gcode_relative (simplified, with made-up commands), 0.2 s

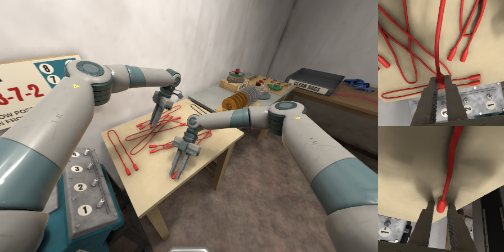R 452 65 17, -62 38 -68, -53 -85 0, 25. L 681 195 132, -31 44 -84, -82 -57 0, 14. Base. Head 0 40. Camera 142 0 575, 76 0 -65, 0 -100 0

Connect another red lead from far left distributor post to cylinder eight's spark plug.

T1 G91 G1 X-0.4 Y0.2 Z-0.1 A-0.5 B-0.4 C0.1 S0.0
T2 G91 G1 X0.0 Y0.0 Z0.0 A0.0 B0.0 C0.0 S0.2
